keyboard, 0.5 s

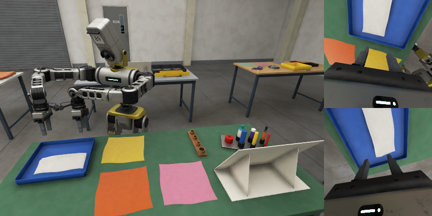R -625 547 811, 2 99 -15, 16 -15 -98, 51. L -444 547 840, 2 99 -14, -16 15 98, 51. Base. Camera 738, 0 44 90, 100 -1 0

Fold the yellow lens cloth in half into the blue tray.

R> d75 f18 w18 i3 e1 L> d76 f18 w16 i2 e1
